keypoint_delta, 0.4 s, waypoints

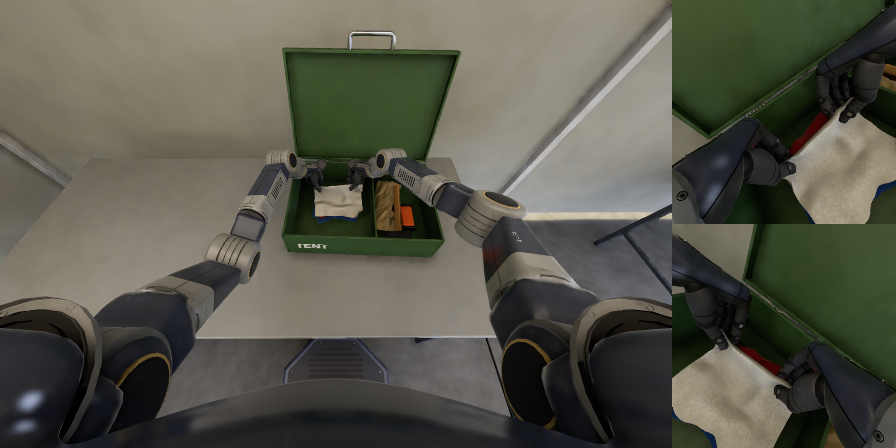R 57 636 577, -25 96 -11, -28 4 96, 0, tips 16 40 123, 21 56 125, 4 55 125, -13 51 122, -27 53 110. L -62 637 575, 23 97 -10, -24 -4 -97, 0, tips 17 -37 126, 19 -52 126, 4 -51 126, -13 -47 122, -28 -49 110. Base. Head 0 57. Camera 719, 0 84 54, 100 0 0

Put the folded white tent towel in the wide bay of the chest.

R500509510500501504502501496t501515494i499492497m500496498r500501500l500501500 L499509510501501501501501501t500475491i500514495m501507497r500500500l500500500 B500500500 E501500
